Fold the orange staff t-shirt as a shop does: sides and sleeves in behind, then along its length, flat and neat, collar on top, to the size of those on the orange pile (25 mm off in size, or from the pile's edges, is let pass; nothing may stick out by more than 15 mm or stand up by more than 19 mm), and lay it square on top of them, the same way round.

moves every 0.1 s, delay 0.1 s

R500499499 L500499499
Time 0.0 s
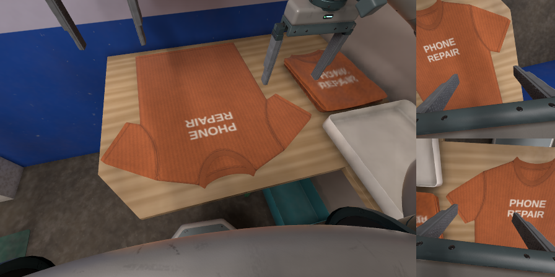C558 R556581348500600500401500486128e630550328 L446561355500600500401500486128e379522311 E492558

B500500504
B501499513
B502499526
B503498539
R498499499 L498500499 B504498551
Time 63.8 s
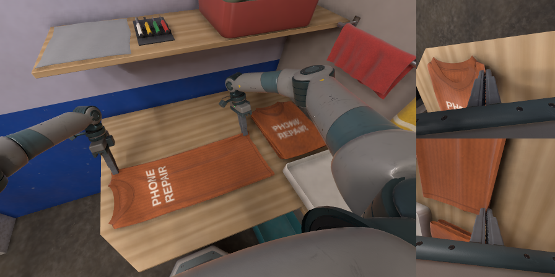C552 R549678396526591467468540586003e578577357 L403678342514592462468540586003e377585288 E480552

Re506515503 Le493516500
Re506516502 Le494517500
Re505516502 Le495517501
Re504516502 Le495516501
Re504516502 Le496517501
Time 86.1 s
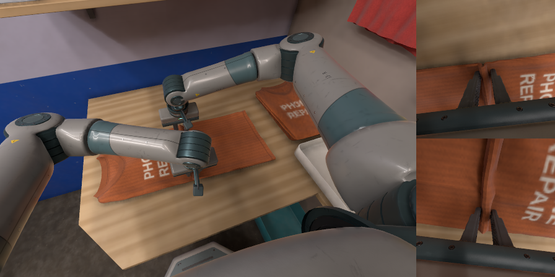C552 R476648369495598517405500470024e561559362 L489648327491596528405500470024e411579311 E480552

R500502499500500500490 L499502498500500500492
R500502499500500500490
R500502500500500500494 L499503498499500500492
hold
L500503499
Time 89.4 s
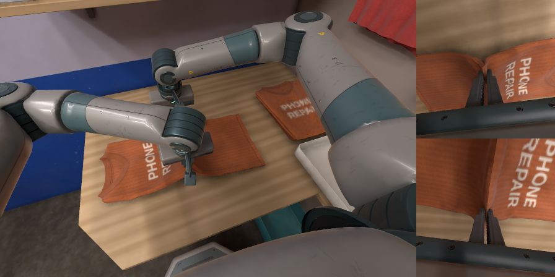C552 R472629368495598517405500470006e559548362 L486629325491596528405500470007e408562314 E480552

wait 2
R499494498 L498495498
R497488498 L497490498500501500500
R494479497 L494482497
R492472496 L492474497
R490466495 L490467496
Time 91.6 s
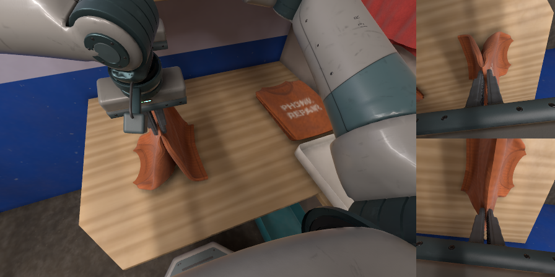C552 R460581364495598517405500470006e548521358 L473582322491596528404500471007e395520304 E480552

R496459497 L495458497
R498459498500500501500 L497459498500500501500
R501461498499501502500 L498461498500501502500e501469486
R502464500499503503500 L499465498499502504500e503463484
R503469500499503504500 L498469498499503504500e504467485
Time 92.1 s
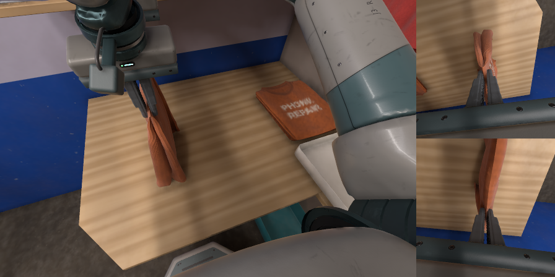C552 R458566364494598516404499471006e547513356 L471566321491596528404499471007e394509299 E480552

R503474500499504504500 L498474498499503505500
R503479499499503504500 L498479498499503504500
R502484499499502503500 L499484498
R501489499 L499489498500502502500
hold
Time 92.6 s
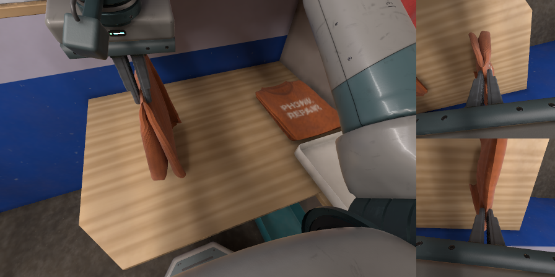C552 R459558364490598515404494474006e549510355 L470558321487595527404494474007e396499295 E480552

R500497499500501501500
hold
hold
hold
hold
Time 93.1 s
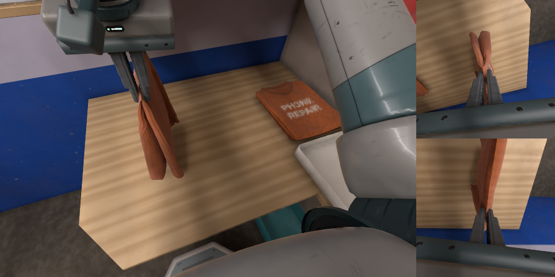C552 R459557364489598515403493475006e549509354 L470557321486595527403493475007e396498294 E480552

hold
hold
hold
hold
hold
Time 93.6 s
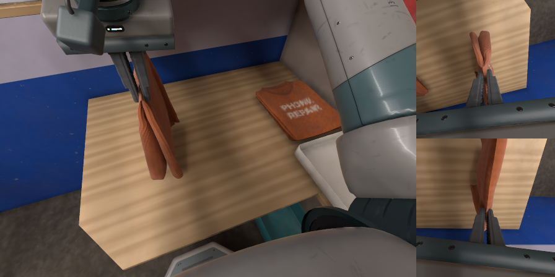C552 R459557364489598515403493475006e549509354 L470557321486595527403493475007e396498294 E480552

hold
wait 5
B500500499
B500500494
B500500483
B500500468
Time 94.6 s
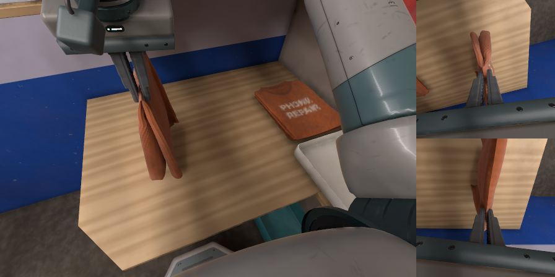C552 R459557364489598515403493475006e549509355 L470557321487595527403493475007e396498294 E480552

B500500455
L503499500 B500500444
B500500434
B500500427
B500500422
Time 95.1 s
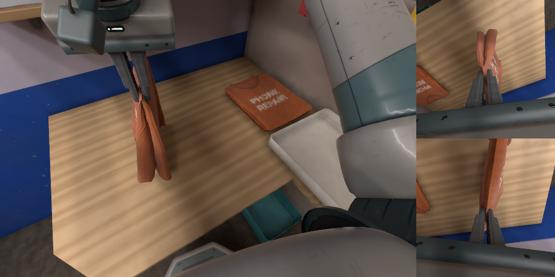C552 R459557364489598515403493475006e546509355 L470557321486595527403493475007e394498291 E480552

B500500421
B500500421
B500500425
B500500432
B500500441
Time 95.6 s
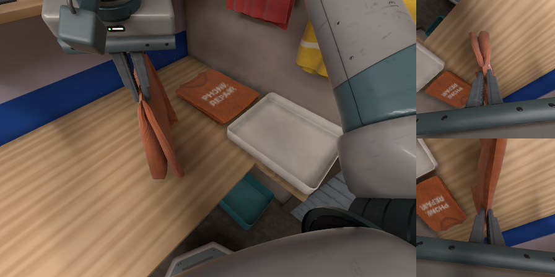C552 R459557364489598515403493475006e546509355 L470557321486595527403493475007e394498292 E480552

B500500451
L499499498 B500500464
B500500478
hold
hold
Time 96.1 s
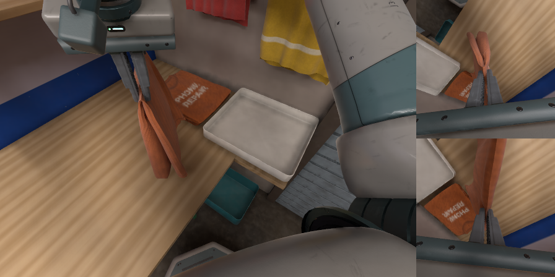C552 R459557364489598515403493475006e549509355 L470557321486595527403493475007e396498294 E480552

hold
hold
hold
hold
hold
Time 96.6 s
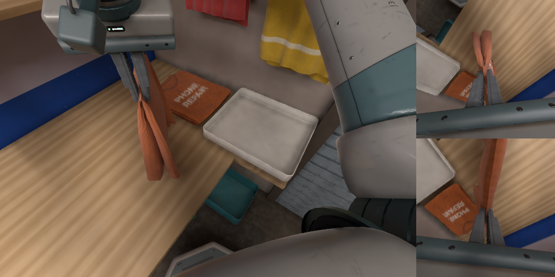C552 R459557364489598515403493475006e550509354 L470557321486595527403493475007e396498295 E480552

hold
hold
hold
hold
hold
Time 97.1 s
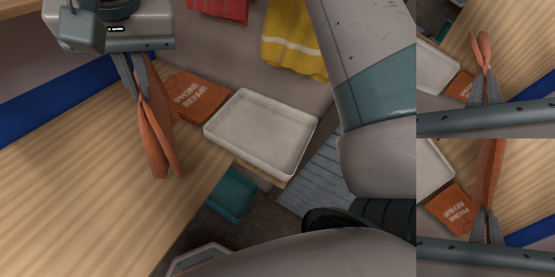C552 R459557364489598515403493475006e550509354 L470557321486595527403493475007e396498295 E480552

hold
hold
hold
hold
hold
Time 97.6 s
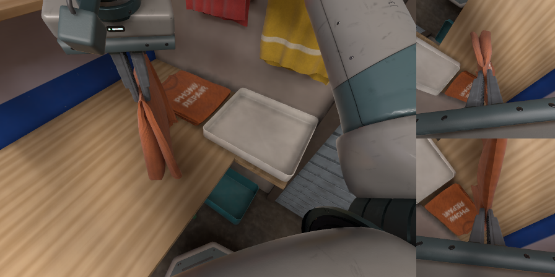C552 R459557364489598515403493475006e550509354 L470557321486595527403493475007e396498295 E480552

hold
hold
hold
hold
hold
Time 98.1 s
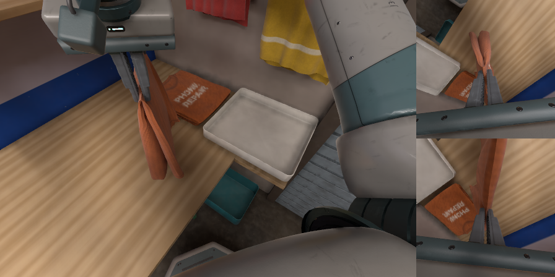C552 R459557364489598515403493475006e550509354 L470557321486595527403493475007e396498295 E480552

hold
hold
hold
hold
hold
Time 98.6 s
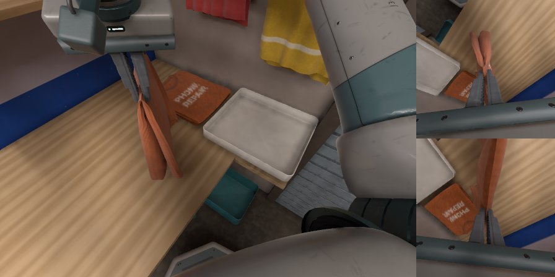C552 R459557364489598515403493475006e550509354 L470557321486595527403493475007e396498295 E480552

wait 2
R500499501500501501500 L499499500500501501500e500498498
R501498503500503503500 L497498502500503503500e501494496
R501498507499504505500 L495497505499504505500e502490495
R502497510499506507500 L493496508499506507500e503489495
R502496514499507508500 L491496512499507508500e505490497
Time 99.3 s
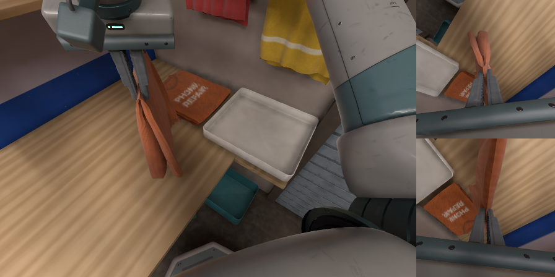C552 R459557366487598515403490478006e551510355 L469557322484595527403490478007e397496294 E480552

R501496517499509510500 L489496515499509510500e507487495
R501495521500510512500 L486496519500510512500e509484494
R502495525500511514500 L485495522500511514500e511485495
R503495528501512516500 L484495526501512515500e514484496
R503495532501513517500 L483495530501513517500e516484496
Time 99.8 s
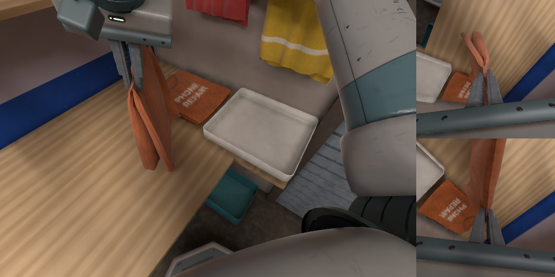C552 R460556373475595516403476489006e558513356 L465556329474592528403476489007e400491291 E480552

R503495534501513518500 L482495533502514518500e516487498
R502495536502514518500 L481495535502514518500e514493502
R502495537503514518500 L481495537503514518500e512498505
R501495537503514518500 L481495538503514518500
R501496538504514518500 L482496540504514518500
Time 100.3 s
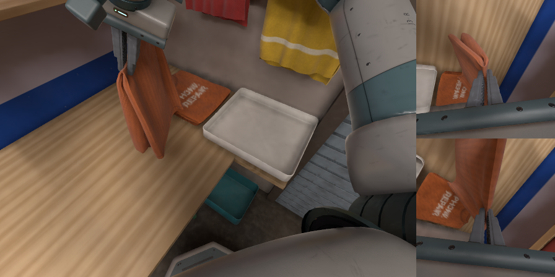C552 R461554387458587524411455505006e568519358 L458554342459584535411455505007e405486291 E480552

R502496538505514518500 L482496541505514517500
R502497539505514518500 L482497543505514517500
R501496540506513518500 L482497544506514518500
R501497542506513518500 L482497546507514518500
R501497544507514518500 L483497549508515518500e507506508
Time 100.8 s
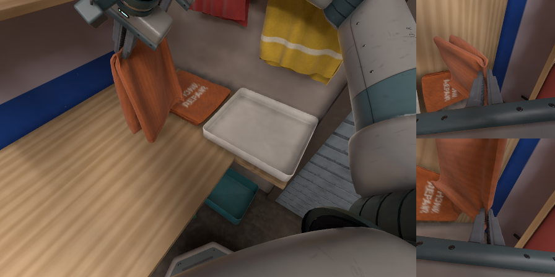C552 R461554402444574537426435517006e577527358 L451554359449572548426436517007e408488294 E480552

R501498547508514518500 L483497552508515518500e506507508
R501497548509515518500 L483497555509515518500e506508508
R501498550509514518500 L483497557509515518500
R501497551510514517500 L484498558510515517500e499520513
R501497552510513516500 L485498558510514516500e498523515
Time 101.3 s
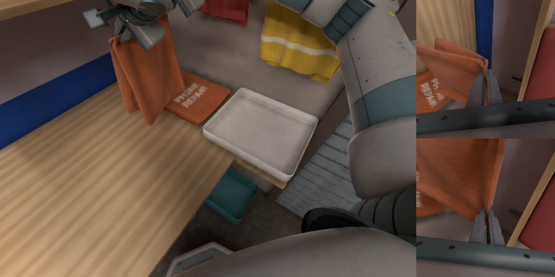C552 R461553423437554557449417522006e582537359 L444553382445552566449417522007e411491297 E480552

R500498551510513515500 L487499558510513515500
R500498549509512514500 L488498555509512514500
R500498546509511513500 L490499552509511512500
R501499542508510511500 L492499547508510510500
R501500538507509509500 L493500543507509509500e504518511
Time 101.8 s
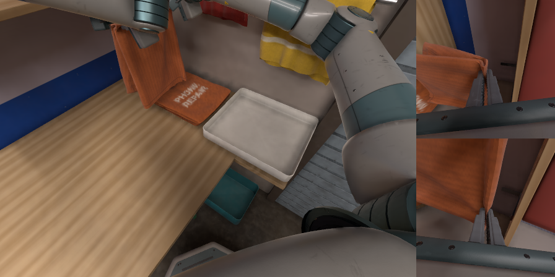C552 R462553441439537570466408519006e580545360 L440553401448536577466408520007e411498301 E480552

R500500535506508508500 L494500539506508508500
R500500532506507507500 L495501536506507507500
R500501529505506506500 L496501532505506505500
R500501526505506505500 L497501529505506504500
R501501523504505504500e484509502 L497501525504505504500
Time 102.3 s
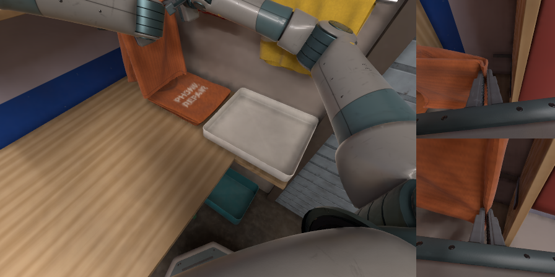C552 R462553454443526578477404515006e574553361 L437554416452525584477404516007e412503305 E480552

R500501519503504503500 L498500521503504503500
R500499515503503503500 L498500517503503503500
R500499512502503502500 L498499513
hold
L499498503501501501500
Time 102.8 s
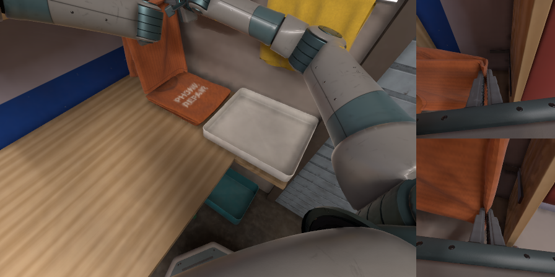C552 R462554461446521581481403513006e570555361 L437555424455521587481403513007e413508307 E480552

R499498500
hold
hold
hold
hold
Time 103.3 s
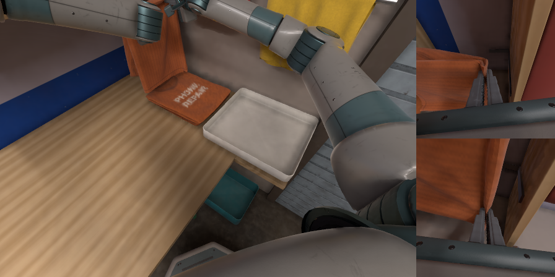C552 R462554462446521582481403513006e569556361 L437555425456520587482403513007e413509308 E480552

hold
R499498498
hold
hold
R499498498
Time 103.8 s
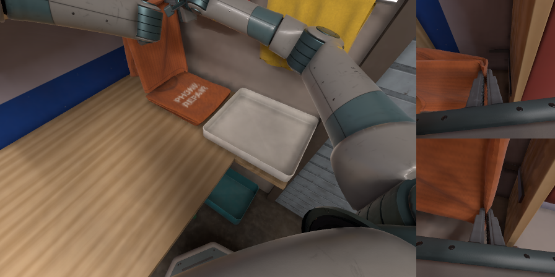C552 R462554462446521582481403513006e569556361 L437555425456520587482403513007e413509307 E480552

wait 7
R499498499501500501500 L499499498501500501500
R498499500 L497499500502500501500
R496501502502500502500 L496500501503500502500
R495502503502500503500 L495501503503500502500e504506504
R495502503502500503500 L495502503503500503500
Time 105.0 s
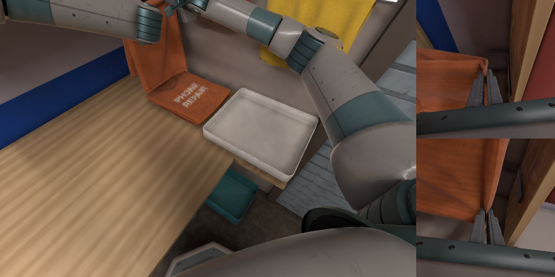C552 R462554463446520582482402512006e568556361 L436555425455519587482402512007e413509308 E480552

R495502503503500503500 L495502504502500503500
R495501503503500503500 L495502503502500503500
R495502503503500503500 L495502503502500503500
R495502504502501503500 L494502503502500503500
R494501503502501503500 L494503503502500503500
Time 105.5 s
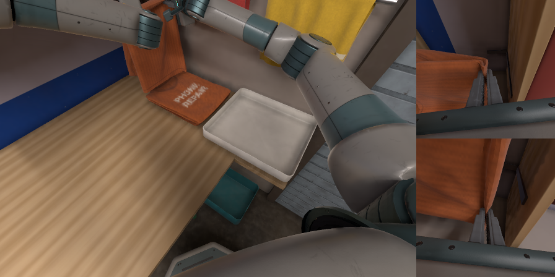C552 R460556465445515582486401509006e566561361 L434556428455515588486401509007e414511309 E480552

R494502503 L494503503
R495503503502500502500 L495502503502500502500
R496503503502500502500 L495502503502500502500
R495503503502500502500 L495503503502500502500
R495502503502500502500 L495503503502500502500e499515505
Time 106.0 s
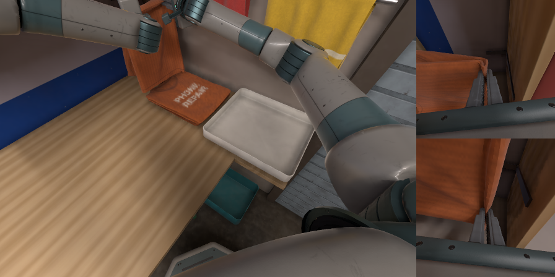C552 R458558466445513583488401508006e563563361 L433558429454512588488401508007e414513310 E480552

R495503503 L495503503e498516505
R495503503501500502500 L495503502501500502500e497517505
R495504502 L495503502e496516504
R496504502501500502500 L495504502501500502500e497516504
R496504502 L495505502
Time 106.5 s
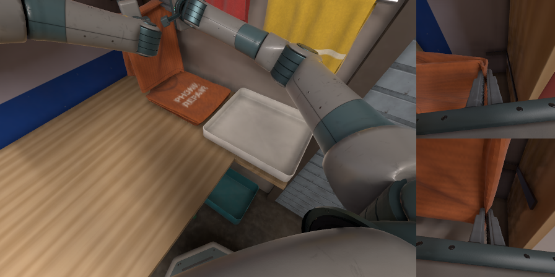C552 R456559468445510583491401506006e561565361 L431559431454510588491401506007e413517311 E480552

R495503502e485513498 L496504502502500501500
R495503502501500501500e483517497 L496504502502500501500
R496504502e483519496 L496504502
R496504503501501501500e484517495 L495504502501500501500
R495503503e483513496 L495503503
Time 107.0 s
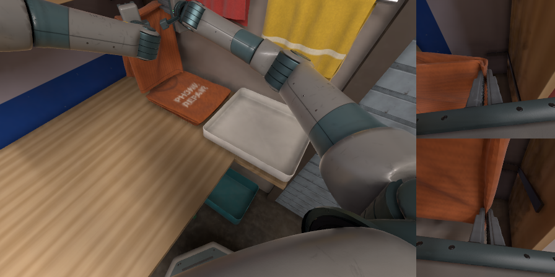C552 R455561470445509583492401506006e557570360 L430561433454508588492400505007e413520311 E480552

R495503503501501501500e482511497 L495502503501500501500
R495502503e483509497 L494502503
R494502502501500501500e483509497 L494502502
R494501503e484505498 L494502502
R494500503e484502499 L493501503
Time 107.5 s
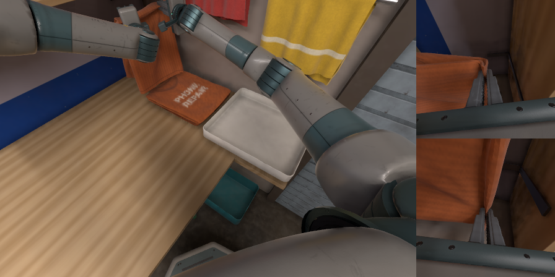C552 R453563471445508583493400505006e552574359 L428563434454507588493400504007e413522312 E480552

R493499503501500501500 L493500503
R493499503 L493500503501500501500
R494499503 L493500503
R494499503 L493500503
R494499503 L493499503
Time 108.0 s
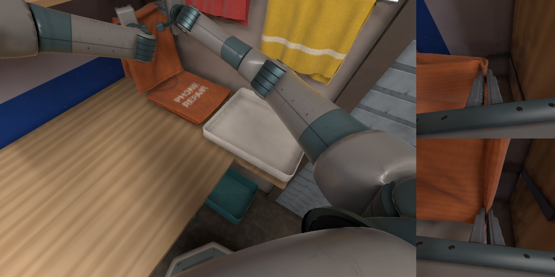C552 R451564473445507583493400504006e548575359 L425564436453507588493400504007e412524312 E480552

R493499503 L493499503
R493499503 L493499503
R493499503 L493499503
R493499503 L493498503
R493499502 L493498502
